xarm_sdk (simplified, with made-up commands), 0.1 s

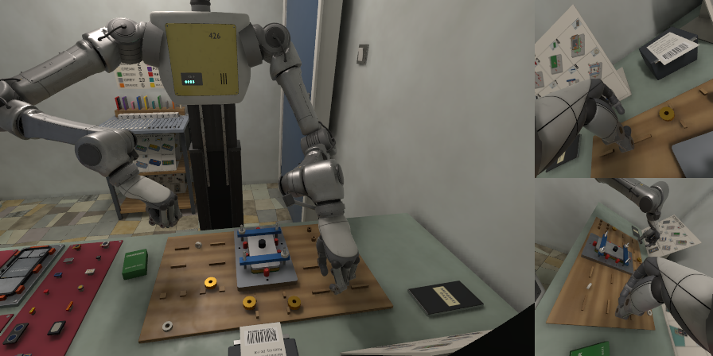R 512 -110 132, 0 0 -100, 34 94 0, 0, tips 19 44 122, 19 57 124, 7 47 73, -11 44 65. L 690 265 74, 0 -2 -100, -99 -12 1, 15, tips 16 -29 122, 18 -73 124, 7 -47 80, -11 -43 71. Base. Camera 1088 63 544, -88 14 -45, 15 99 1
right.set_servo_cartesian([512.0, -110.1, 131.8, 180.0, -0.2, 160.0])
right.set_gripper_position(0)
right.move_thumb(18.6, 44.1, 122.0)
right.move_index(19.4, 57.1, 123.8)
right.move_middle(7.3, 46.9, 73.5)
right.move_ring(-10.7, 44.3, 65.4)
left.set_servo_cartesian([689.5, 265.2, 73.9, 179.6, -1.0, -82.9])
left.set_gripper_position(119)
left.move_thumb(16.1, -29.1, 122.4)
left.move_index(17.9, -72.5, 123.8)
left.move_middle(6.6, -47.2, 80.0)
left.move_ring(-10.9, -43.5, 70.8)
base.move(0.0, 0.0, 0.0)

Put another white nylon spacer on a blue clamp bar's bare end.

right.set_servo_cartesian([497.5, -100.0, 115.9, 179.2, -2.3, 160.5])
right.move_thumb(17.6, 38.1, 122.0)
right.move_index(19.4, 64.1, 123.8)
right.move_middle(6.3, 46.9, 75.5)
right.move_ring(-10.6, 44.3, 67.4)
left.set_servo_cartesian([689.6, 265.3, 73.8, 179.6, -1.0, -82.9])
left.set_gripper_position(121)
left.move_thumb(16.4, -29.0, 122.4)
left.move_index(17.9, -72.2, 123.7)
left.move_middle(6.6, -47.3, 80.2)
left.move_ring(-10.9, -43.6, 70.5)
